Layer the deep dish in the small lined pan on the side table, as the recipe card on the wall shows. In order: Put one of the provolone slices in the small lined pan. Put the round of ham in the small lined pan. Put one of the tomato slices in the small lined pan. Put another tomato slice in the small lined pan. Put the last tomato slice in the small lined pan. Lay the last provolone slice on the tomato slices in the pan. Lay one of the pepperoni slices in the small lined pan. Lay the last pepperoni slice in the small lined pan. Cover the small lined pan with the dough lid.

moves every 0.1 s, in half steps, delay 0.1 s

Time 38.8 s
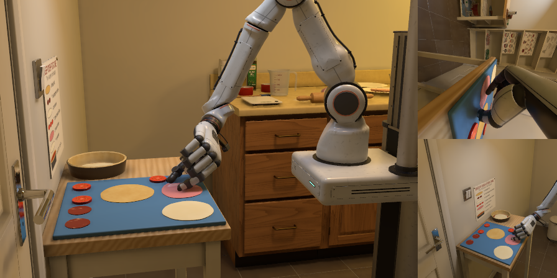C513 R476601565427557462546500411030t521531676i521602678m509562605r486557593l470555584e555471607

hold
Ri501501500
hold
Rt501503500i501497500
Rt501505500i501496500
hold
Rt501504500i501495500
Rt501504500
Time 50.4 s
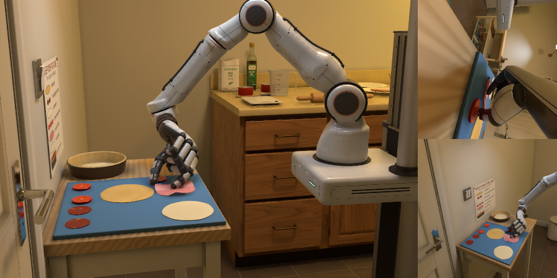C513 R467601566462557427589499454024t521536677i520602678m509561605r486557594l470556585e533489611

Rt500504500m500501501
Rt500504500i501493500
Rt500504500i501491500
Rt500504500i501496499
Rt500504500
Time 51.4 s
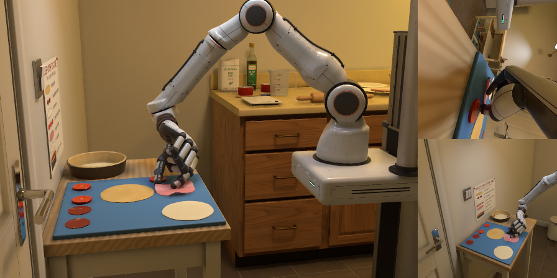C513 R467601566462557427589499454012t521548677i520601678m509562606r486557594l470556585e533489611

Rt500504500
Rt500504500
Rt500504500
Rt500504500
Rt500504500
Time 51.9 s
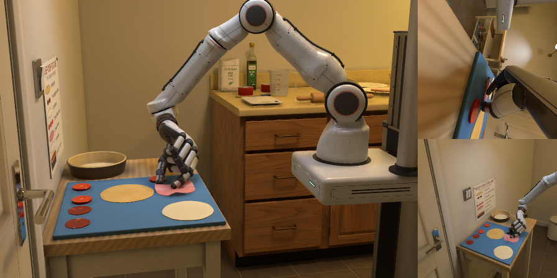C513 R467601566462557427589499454006t521554677i520602678m509562606r486557594l470556585e533489611

Rt500504500
Rt500504500
Rt500504500
Rt500504500
Rt500505500
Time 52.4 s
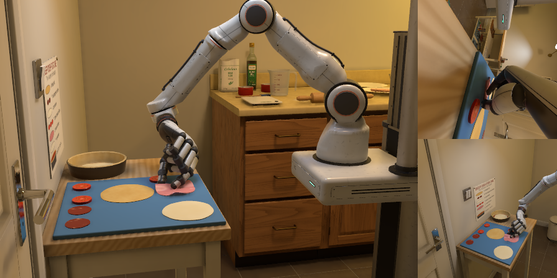C513 R467601566462557427589499454001t521560677i520602678m509562606r486557594l470556585e533489611

Rt501503498i502493499m500500499
Rt501508496i502487498m500500496r500501497l500500497
Rt501512494i503481496m500499495r500500496l501500496
Rt501511496m500500495r500500496
Rm500500495r500500496l501501496
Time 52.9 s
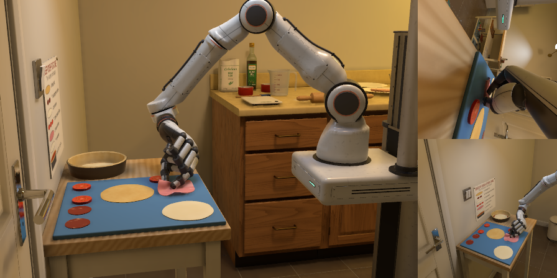C513 R467601566463557427589499454000t522571673i521595677m509562601r486557590l470556581e533489611

Rt501504499m500500496r499500496
R499504501m500500496r499500496l501501497
Rm500500496r500501496l500501497
R499502501m500500496r500501496l500501497
Rm500500496r500501496l500501497
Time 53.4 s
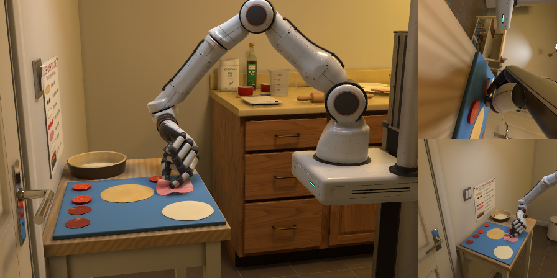C513 R467601566462557427589499454000t523571673i521594677m510562594r486558584l470558576e533489611

Rm500500496l500501497
Rm500501497r499502498
Rm500502498r499502498l500501498
hold
Rr500502499
hold
R500500500
R500488500501502501500
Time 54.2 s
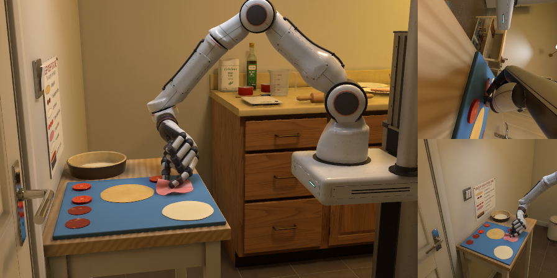C513 R467601566462557427589499454000t523571673i521594677m510564589r486561580l469559572e533489611

R504472499501504501500
R510446496501510501500t500505498
R513424496500516500500
R510408496500518500500
R503400497500522500500
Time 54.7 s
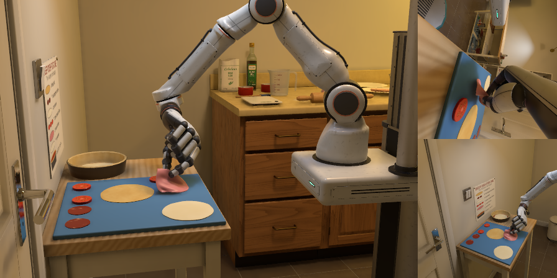C513 R468588565455557432584500445000t523570673i522592677m510564589r486561580l469559572e546478609

R476416509500524500500
R447442523497526500500
R429472530497532500500
R430490528499534501500
R436498526499536501500
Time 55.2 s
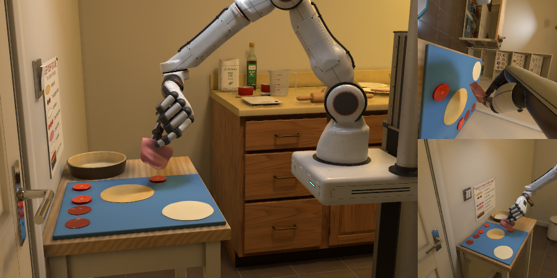C513 R455572570439558446567500426000t523570674i522592677m510564589r486561580l469559572e553473609

R440498524499538501500
R443500524500538503500
R444498523500538503500
R446498522500538503500
R444498520501538501500
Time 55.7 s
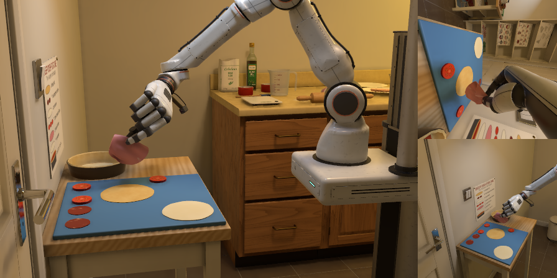C513 R438572577425558469538499407000t522570674i522592677m510564589r486561580l469559572e554472608

R444498520501538501500
R440498521501538501500
R437498524500538503500
R434498524500536503500
R436498523501532501500
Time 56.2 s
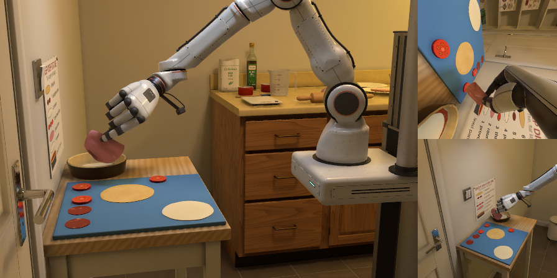C513 R420572585419558496504499400000t522569674i522591677m510564589r486561580l469559572e552473606

R443498521501528501500
R457498516501520504500
R474498511501512504500
R489500505501506501500
hold
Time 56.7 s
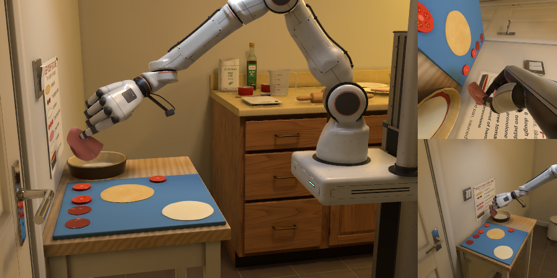C513 R408572590419558512485500401000t522569674i522591677m510564589r486561580l469559572e548475605

hold
hold
hold
hold
hold
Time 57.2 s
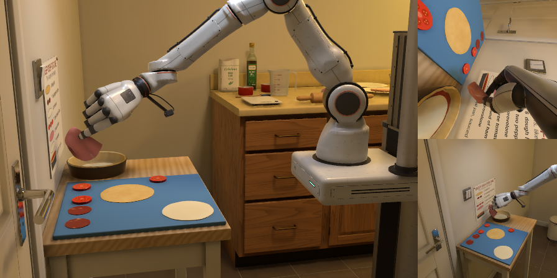C513 R408572590419557512485500401000t522569674i522591677m510564589r486561580l469559572e548475605

hold
hold
hold
hold
hold
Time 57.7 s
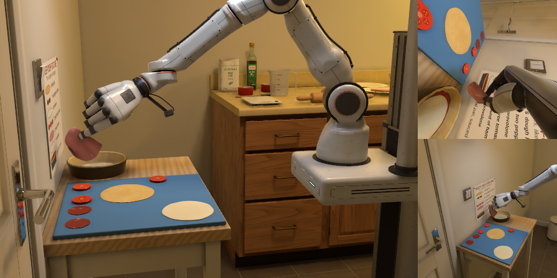C513 R408572590419557512485500401000t522569674i522591677m510564589r486561580l469559572e548475605

hold
hold
hold
hold
hold
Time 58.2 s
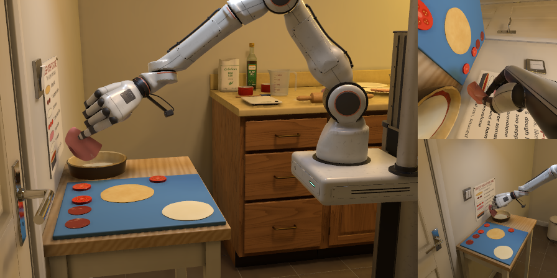C513 R408572590419557512485500401000t522569674i522591677m510564589r486561580l469559572e548475605

hold
hold
hold
hold
R503512514
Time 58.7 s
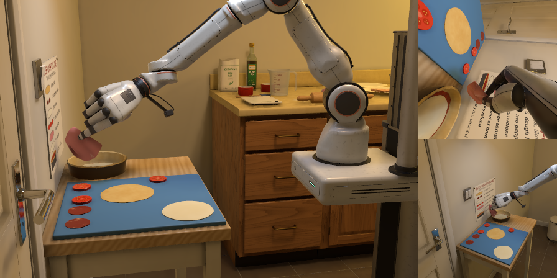C513 R408572590419557512485500401000t522569674i522591677m510564589r486561580l469559572e548475605

R505526528
R506538541
R509542544500502500500
R509544544
R508542545500502500500
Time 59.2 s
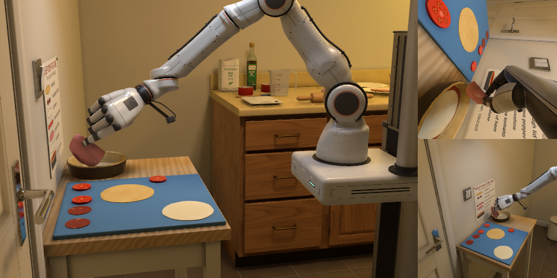C513 R409581599419558513484500401000t522569674i522591677m510564589r486561580l469559572e544479609

R509542547
R510542548
R510542548
R509540547
R509536544
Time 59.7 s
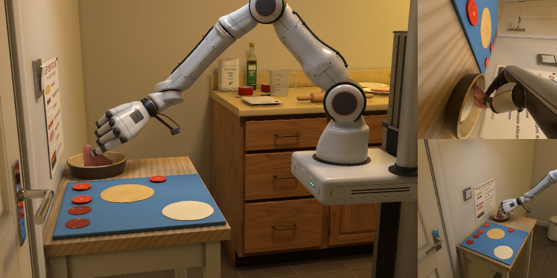C513 R411593612419557513484500401000t522569674i522591677m510564589r486561580l469559572e539484616

R509530536
R507522527
R505514517
R504506510
hold
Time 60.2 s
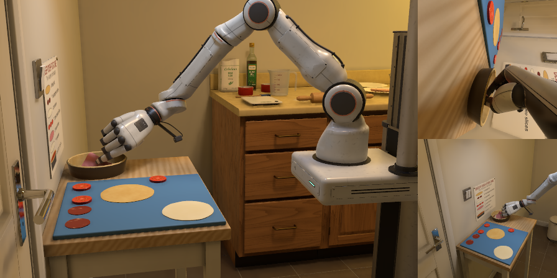C513 R412600619419557513484500401000t522569674i522591677m510564589r486561580l469559572e537487620

hold
hold
R501498499
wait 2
R500498500
hold
R501498499
hold
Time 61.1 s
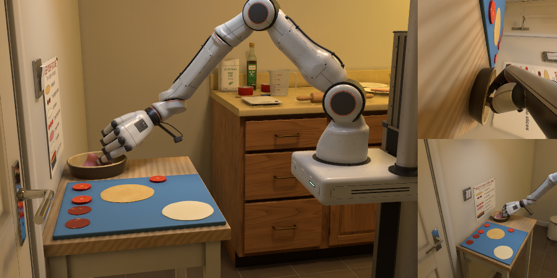C513 R412600619419557513484500401000t522569674i522591677m510564589r486561580l469559572e537487619

hold
Rt500499499i501492499m499500503r500499502l501499502
Rt499486502i500495501m499499505r500497509l501497508
Rt499478502i500497501m499498513r500498507l500499508
Rt499479502r500498510l501498509
Rt500488501r500499507l501499506
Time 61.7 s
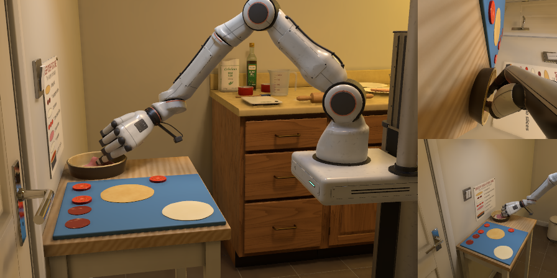C513 R412600619419557513484500401005t521549676i522588678m509562601r486558589l469557581e537487619

Rm500500503r500498504
Rm500500503r500500502
hold
Rt501498501
hold
R501496501t501495501i499503501
R501476501500498500500t501494500i499503500
R503452500500496500500t501494500
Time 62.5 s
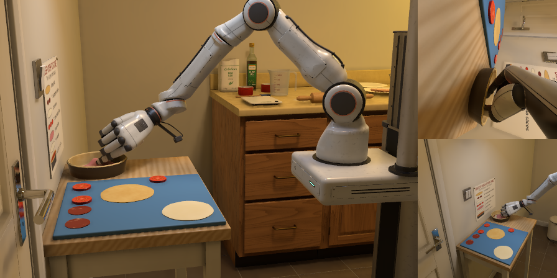C513 R412599619419558514484500401010t521544677i522590678m509562605r486557594l470556585e538486619

R511426492499492501500t500498500
R524418479500488500500t500501500
R546442459501482499500t500502500
R563476439500476497500
R571500429500472497500
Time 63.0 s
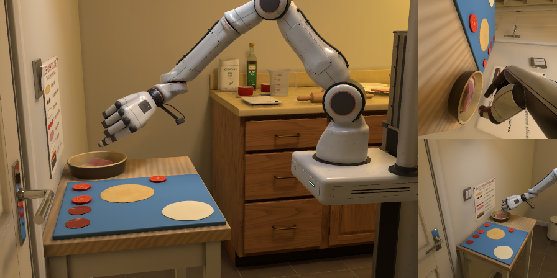C513 R419584613419558505495501400014t522541677i522590678m509562605r486557594l470556585e548477616

R572506431500468497500i501501501
R575506431502464496500m499500500
R574506432502462496500
R572508431502462496500
R572514431502464496500
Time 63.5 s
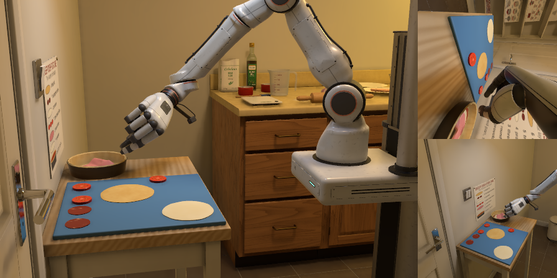C513 R439585593422560481525502403014t522541677i523591679m508562606r486557594l470556585e552474613

R568520432500468497500
R562524440500474497500
R546522456500480497500
R529516472500488497500
R514508486
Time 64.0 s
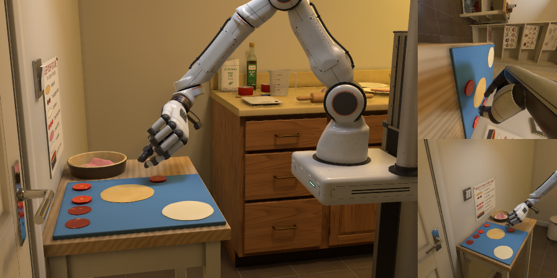C513 R454590578429561465547503412014t522541677i523591679m508562606r486557594l470556585e552473610

R506502494499498499500m499500500
hold
hold
R486492514499508499500t499499500i500502500m499500500
R468486528499518499500t500493500i501508500
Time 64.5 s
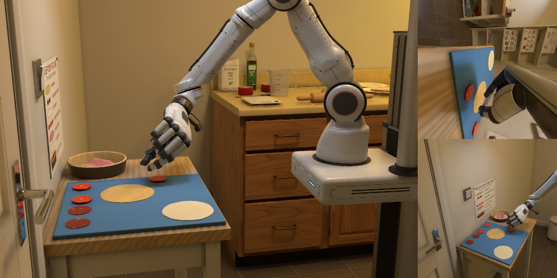C513 R455591577430562464547502412014t522541677i523591679m507562606r486557594l470556585e552474610

R455482537500528497500t500488500i501513500
R451480541499534496500
R451478541499538496500i501506500
R454478539500540497500
R455480534500540497500
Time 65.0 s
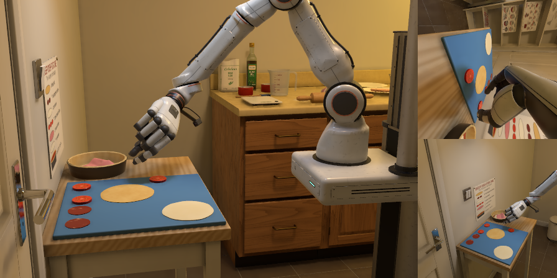C513 R441587588425565484520500402032t522530677i525603679m507562606r486557594l470556585e554472610

R457484533500538497500
R455488534500538497500
R455490534500538497500
R454494536500540497500
R453496537500540497500i499500500m501500500
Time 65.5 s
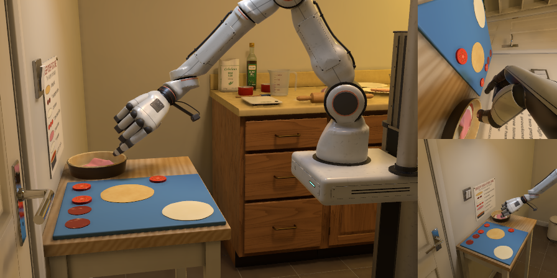C513 R428584599427568511485499401032t522530677i525603679m506562606r486557594l470556585e555472608

R448498539500540497500
R444502543500538497500
R444514543500534497500i499500500
R448526541500526500500
R467532529501514501500i499500500
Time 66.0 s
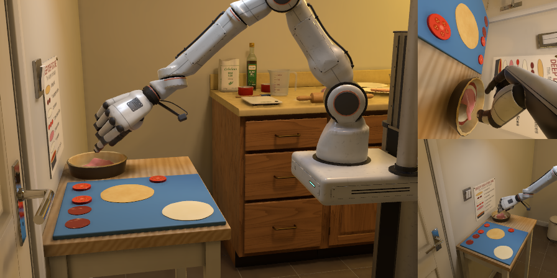C513 R414587611438571533453500412032t521529677i524604679m507562606r486557594l470556585e546477607

R487532515i498500500m501500500
R498516504
Ri498500500
hold
R503500500
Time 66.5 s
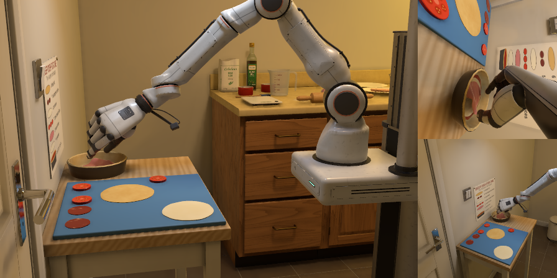C513 R410592614439571536449500414033t522529677i522604679m509562606r486557594l470556585e543479608

hold
hold
R500508500
R500518500
R501526501
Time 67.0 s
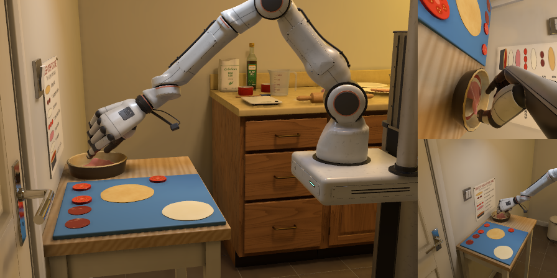C513 R410594614439571536450500414033t522529677i522604679m509562606r486557594l470556585e542480608

R503524503
R501520501
R500516500
R500512497
R499504496
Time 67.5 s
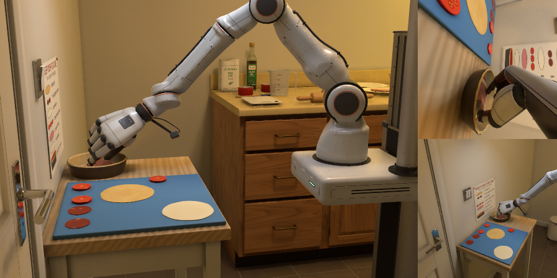C513 R410600615439571536449500414033t522529677i522604679m509562606r486557594l470556585e539483609

R499500496
R497496497
R497492494
R496488493
R496486493
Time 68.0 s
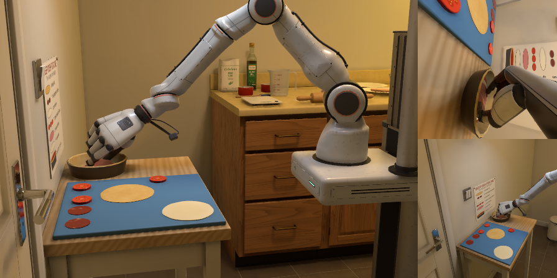C513 R409600613439571536449500414033t522529677i522604679m509562606r486557594l470556585e539483608

R495486491
R495486491
R492486491
R492488491
R493492490
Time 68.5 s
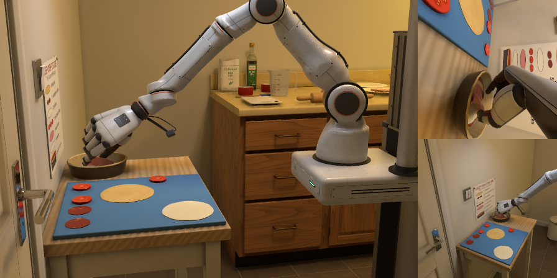C513 R407597611439571536449500414033t522529677i522604679m509562606r486557594l470556585e539482607

R493496490
R492496491
hold
R500498497
hold
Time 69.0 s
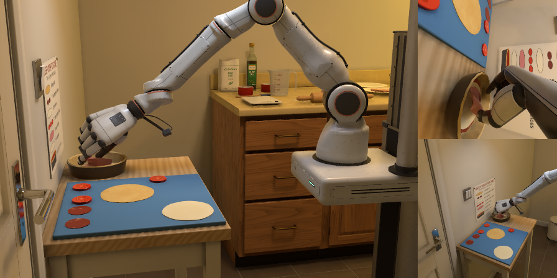C513 R405596609439571536449500414033t522529677i522604679m509562606r486557594l470556585e538483606

hold
hold
hold
hold
hold
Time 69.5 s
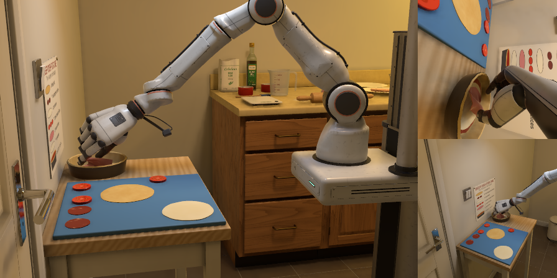C513 R405596609439571536450500414033t522529677i522604679m509562606r486557594l470556585e538483606

hold
hold
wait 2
R503502503t500505500i500493500
R506506506t500511500i500488500
R507508507t500503499i500496499
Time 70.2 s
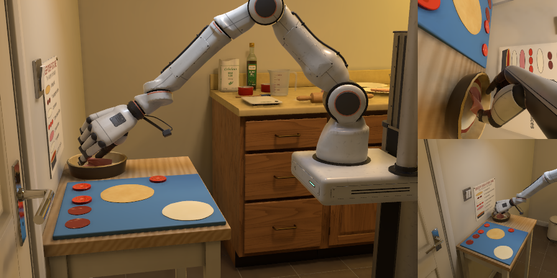C513 R405597609439571536450500414025t522534677i522599679m509562606r486557594l470556585e538483606

R507508507t500508499i500492498m500500498r500500498l500500498
R507508507t500503500i500495500m501500500r499500500l500499500
R507508507t500502500i499497500m500500501r500500501
R507508507t499502500i499498500m500500501r500500501l500500501
R507506507501500499500t500504499i500496499l500501500
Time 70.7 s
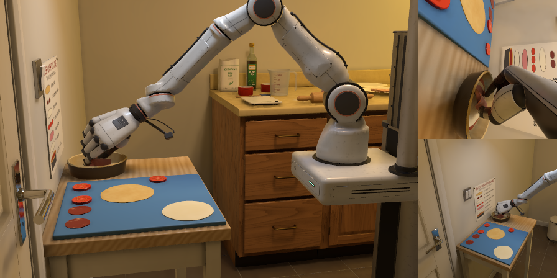C513 R406600611439571536450500414016t521539676i522592678m509562606r486557594l470555585e537484607

R508504509t500509498i501490498m500500496r500500496l501501497
R507504507501500499500t501513497i502486496m500499495l501501496
R507504504501500499500t501512498i502489497m500500495r500500496
R506502503503500500500m500500495r500500496l501501496
R504500502t499490503i498512504m500500503r500500503l500500503
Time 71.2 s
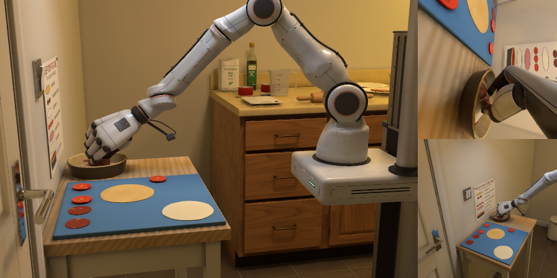C513 R408601613440571537450502414000t522554674i524578674m509562599r486557589l470557580e537484608

Rt499487503i497515504m500500503r500500503l500500502
Rm499501505
Rt500496500i499504500m499500503r500500502l500499502
hold
Rt500501500
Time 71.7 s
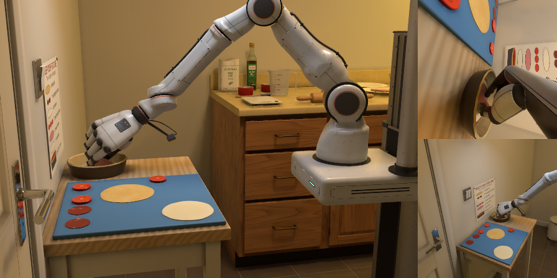C513 R408601613440570537450502414014t521541676i522591678m509562605r486557593l470555584e537484608

hold
hold
R503492503499500501500
R506484506496500501500i500500501
R506480506
R503482503
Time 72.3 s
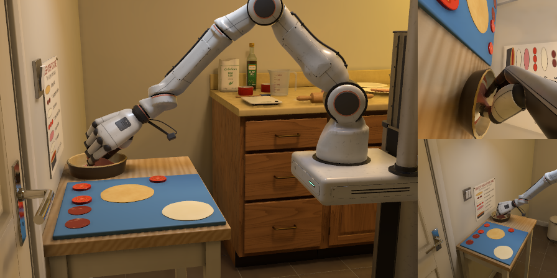C513 R408599613439571536449501414013t521542677i522591678m509562605r486557593l470555584e539483608

R500484497i500499499
R496486493
R495490489499502501500
R493494487
R493496484
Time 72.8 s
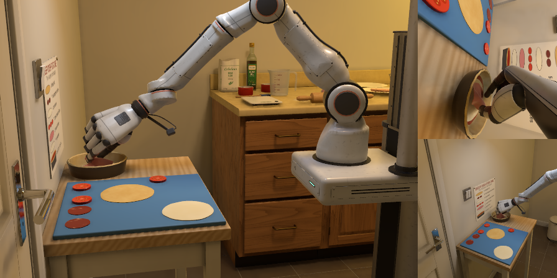C513 R407596612439571536449500414012t521542677i522590678m508562605r486557593l470555584e539482607

R493496484
R495500486499500501500
R495502489497500503500
R496506490496498501500
R497508491496498501500
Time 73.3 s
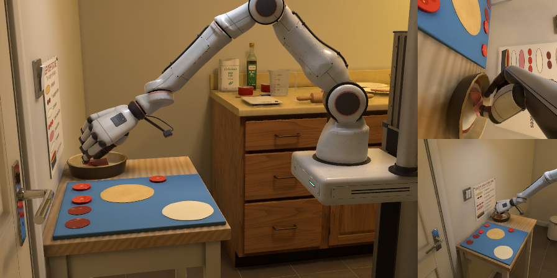C513 R405597608439571535449498414012t521542677i522590678m508562605r486557593l470555584e538483606

R499504496497500503500
hold
hold
hold
hold
R503494500
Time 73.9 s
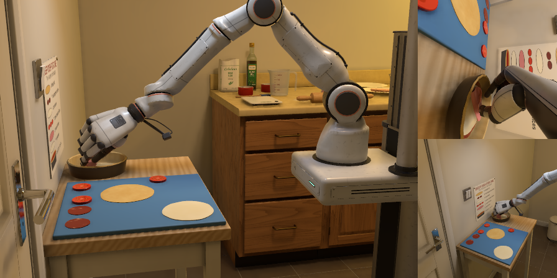C513 R404598607438571534449496414012t521542677i522590678m508562605r486557593l470555584e537484606

R503488500
R500484500
R496488498
R494494497
R494500494
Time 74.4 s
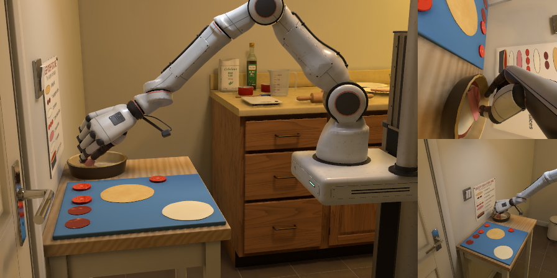C513 R404595607438571534449496414012t521542677i522590678m508562605r486557593l470555584e538483606

R494504494
R496508496
R500510500
R501508501499500501500
R503504500
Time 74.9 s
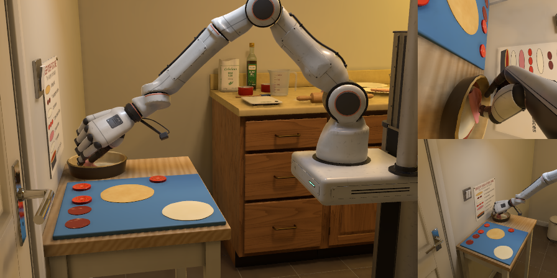C513 R402598606438571534449496414012t521542677i522590678m508562605r486557593l470555584e536485606

R503502500
hold
hold
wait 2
R507492504
R510488510501500499500
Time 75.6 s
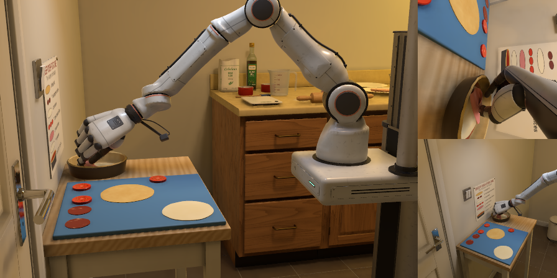C513 R403598606438571533449496414012t521542677i522590678m508562605r486557593l470555584e536485606

R514488514503500497500
R514490517504500499500
R515494519504500499500
R515498519503500497500
R514504517
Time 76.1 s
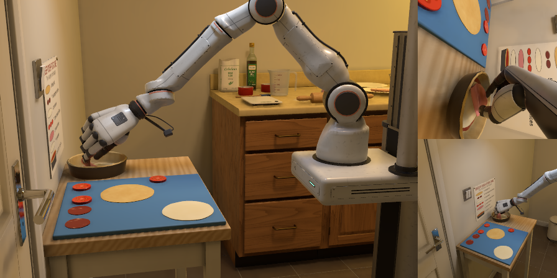C513 R406596611439571536449499414012t521542677i522590678m508562605r486557593l470555584e539482607

R512504516
R512504513
R510500510
R507494507
R503484503
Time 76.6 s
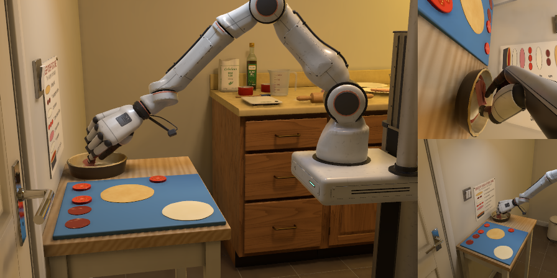C513 R409597614439571536449500414012t521542677i522590678m508562605r486557593l470555584e540482608

R499480499
R494480494
R497488494
hold
R501498499
